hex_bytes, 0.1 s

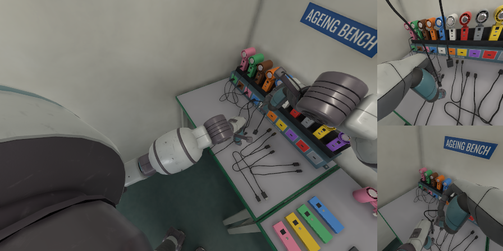R 268 425 384, -31 91 29, 67 0 74, 0, tips 24 43 133, 30 59 133, 9 56 79. L 241 660 381, 35 93 -10, -38 5 -93, 12, tips 21 -35 153, 23 -80 155, 8 -55 93. Base. Camera 743, 0 82 57, 100 0 0

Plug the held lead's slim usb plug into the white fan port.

800800800800800800FFF800800800800800800800800800800800800800800800E68800800800800800800800800800800800800
